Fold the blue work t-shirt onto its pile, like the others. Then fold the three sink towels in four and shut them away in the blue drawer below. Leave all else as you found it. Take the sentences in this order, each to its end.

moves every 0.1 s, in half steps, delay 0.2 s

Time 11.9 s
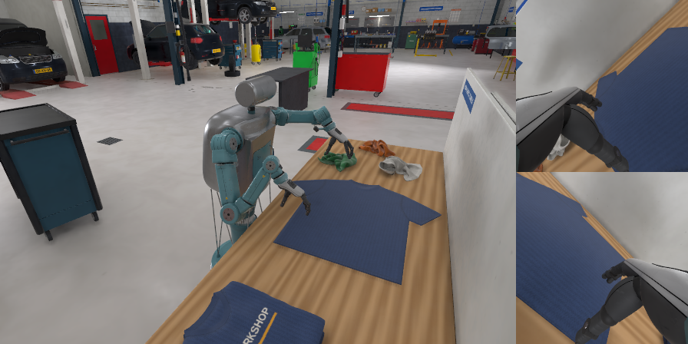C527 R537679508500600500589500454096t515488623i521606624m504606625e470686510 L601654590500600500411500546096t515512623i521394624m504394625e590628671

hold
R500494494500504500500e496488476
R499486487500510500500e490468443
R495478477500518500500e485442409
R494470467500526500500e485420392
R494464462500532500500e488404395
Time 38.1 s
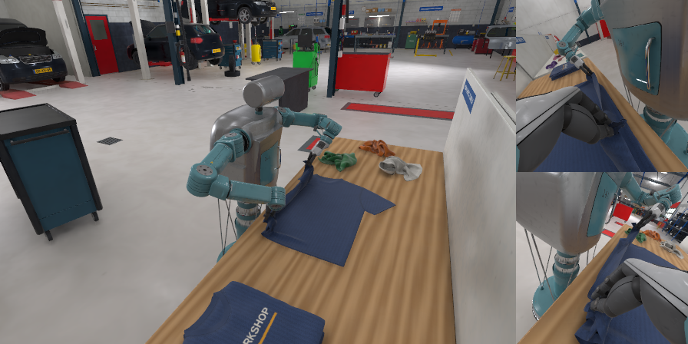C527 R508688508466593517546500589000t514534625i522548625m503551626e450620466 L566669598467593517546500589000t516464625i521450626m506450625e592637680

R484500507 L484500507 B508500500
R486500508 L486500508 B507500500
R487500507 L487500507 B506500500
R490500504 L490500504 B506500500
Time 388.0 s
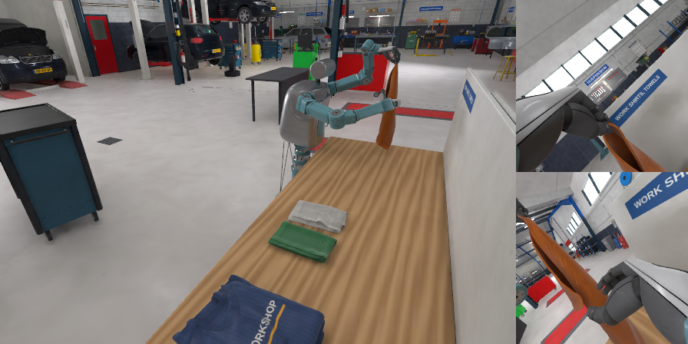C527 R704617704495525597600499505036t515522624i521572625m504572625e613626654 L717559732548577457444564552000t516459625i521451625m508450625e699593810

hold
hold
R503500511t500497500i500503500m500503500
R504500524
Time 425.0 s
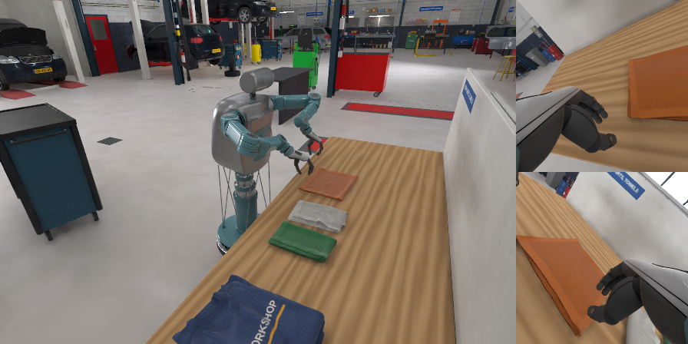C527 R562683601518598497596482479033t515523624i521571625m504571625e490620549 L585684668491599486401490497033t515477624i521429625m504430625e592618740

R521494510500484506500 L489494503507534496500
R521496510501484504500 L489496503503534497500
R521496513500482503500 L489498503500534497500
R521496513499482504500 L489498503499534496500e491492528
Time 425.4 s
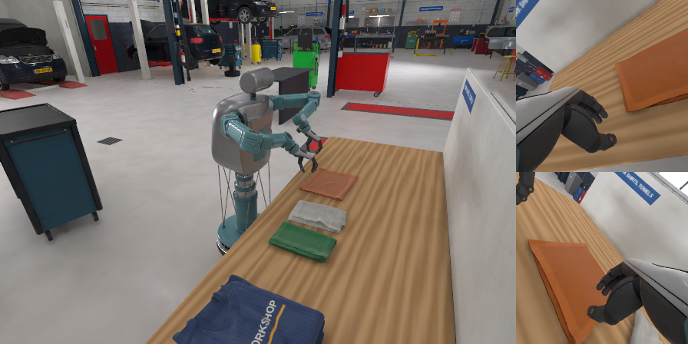C527 R567681603513599499599487490033t515523624i521571625m504571625e492617550 L583682669492600494402493521033t515477624i521429625m504430625e592616743

R521496513499482504500 L489498503500534497500
R522496515499482504500 L487498501500534497500
R522496517500482503500 L489498500500534497500
R522496517500482503500e521482513 L489498500500534497500
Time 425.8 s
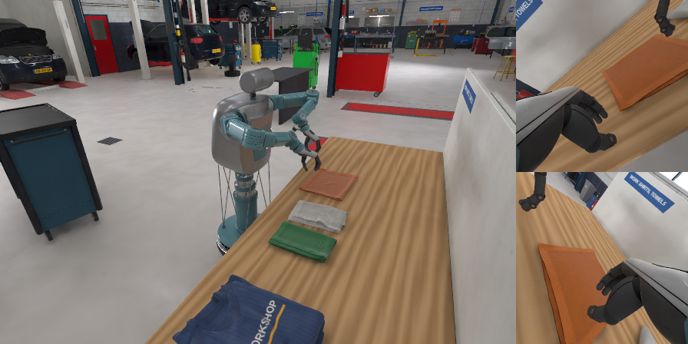C527 R571680606510599500599490504033t515523624i521571625m504571625e496614552 L581682670494600496410496544033t515477624i521429625m504430625e590615749

R522498517500482506500 L489500497500534497500
R522496517499484504500 L490500496500534497500
R524496519500484503500 L489500497501534499500
R524496519500482503500 L487498498500534497500
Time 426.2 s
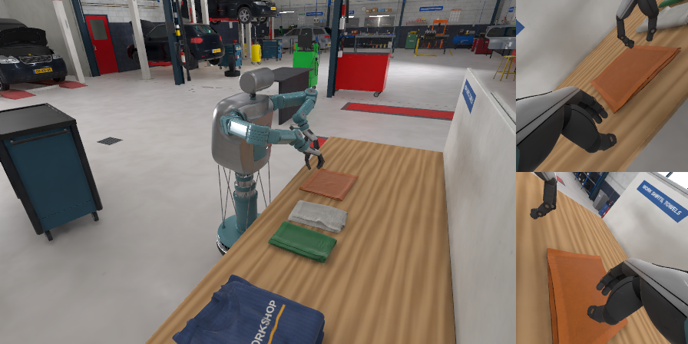C527 R576680610507600500598493517033t515523624i521571625m504571625e501610555 L578682670495600498425498566033t515477624i521429625m504430625e588615754

R524498519500482503500 L487498498500534497500e493488515
R522498520499482504500 L487498498500534497500
R522498520499482504500 L487500498500534497500
R522498520500484503500 L489500497500534497500
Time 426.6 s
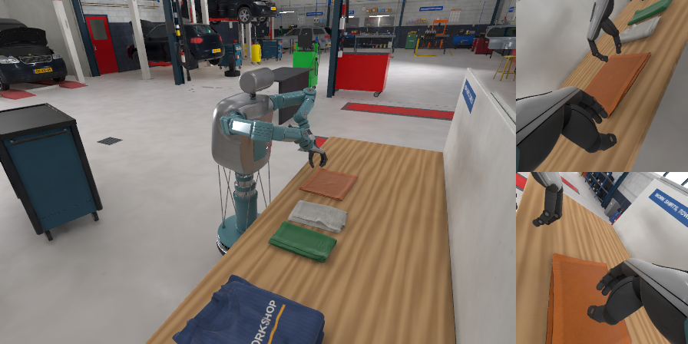C527 R581679614505600501595495530033t515523624i521571625m504571625e506608559 L576681669497600500443499582033t515477624i521429625m504430625e587613757

R522500517501484504500 L490500496500534497500
R522500517500482506500e525494523 L490500496500534497500
R521500519499482504500e526498525 L489502494500534500500
R521500519499482501500e522504520 L489502494500534500500
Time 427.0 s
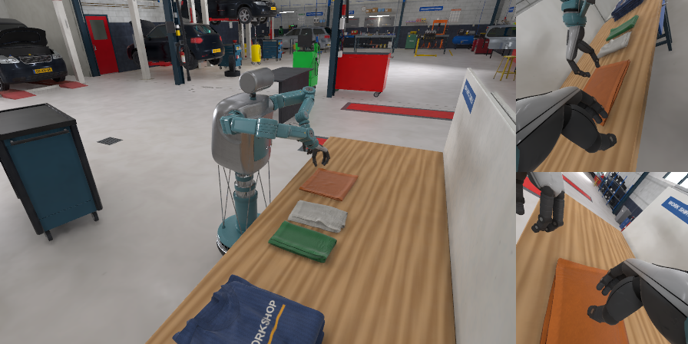C527 R585679618501600501591499541033t515523624i521571625m504571625e511607564 L573681669500600500466500594033t515477624i521429625m504430625e586612759

R521504519500482500500e519510517 L489502494500534500500
R522504517501482499500 L487504493501534501500
R521506519500482500500 L489504491500534500500
R519508517500482500500 L490506490500536500500e507496487
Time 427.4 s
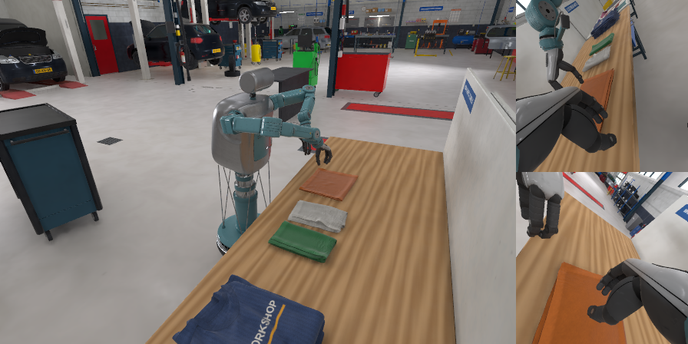C527 R590679622500600500585500553033t515523624i521571625m504571625e516609568 L571682667500600500490500600033t515477624i521429625m504430625e586609758

R519508517500482500500 L490506490500536500500e507500482
R521508516500482500500 L489506488500534500500
R521510519501482499500 L489504488500534500500
R518514519500482500500 L487508490500536500500
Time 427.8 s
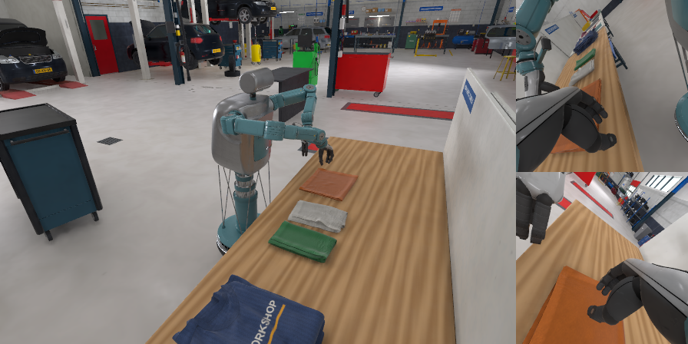C527 R594681626499600501577500564033t515523624i521571625m504571625e520614571 L569683665500600500516500599033t515477624i521429625m504429625e588608754

R519512520499482499500 L489508488500536500500
R521512519499482499500 L488508487500534500500
R518512516500484500500 L488506487500532500500
R517512514500486500500 L492506489500528500500
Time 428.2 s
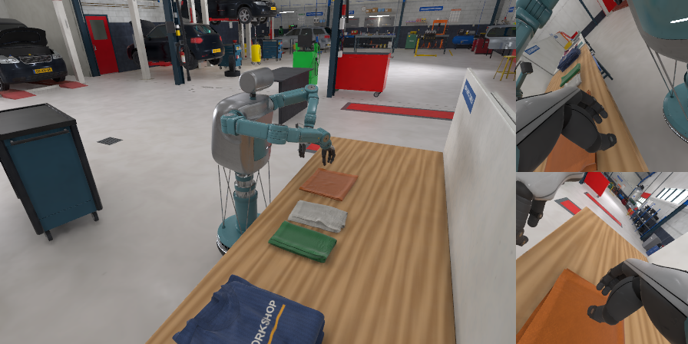C527 R599683630500600500567500574033t515523624i521571625m504571625e524621577 L566684663500600500541500591033t515477624i521429625m504429625e590609748

R512510513500488500500 L493504490499522501500
R508508509500492500500 L494504494499516501500
R504502504500496500500 L497502497500510500500
hold
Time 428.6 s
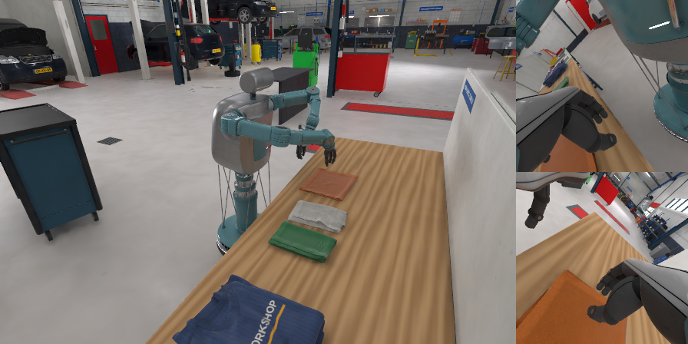C527 R602686633499600500560500580033t515523624i521571625m504571625e527625582 L564685660499600500557500582033t515477624i521429625m504429625e591612744

hold
hold
B504500501
B515500503
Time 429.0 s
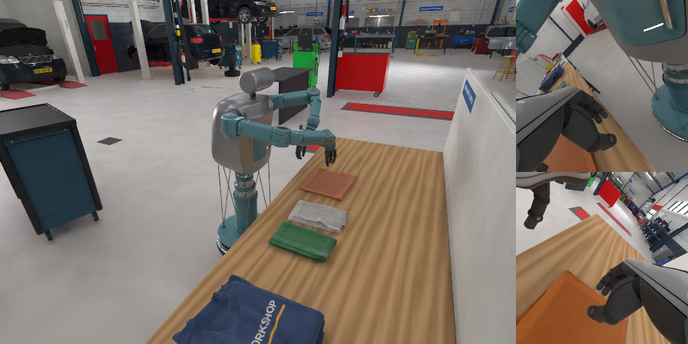C527 R602686633499600500559500581033t515523624i521571625m504571625e527625582 L564686660499600500559500580033t515477624i521429625m504430625e591612744

B530499506
B544498509
B552498511
B553498512
